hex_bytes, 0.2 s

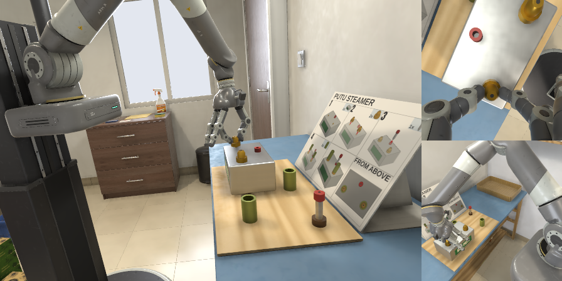R 62 235 874, 7 99 -15, -91 0 -41, 19, tips 0 -23 175, 30 108 171, 0 20 178, -30 98 176. Base. Camera 1179, -3 26 96, 99 11 0

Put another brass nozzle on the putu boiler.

7FB804833800800800F7D800800800800800800800800800800800800800800800
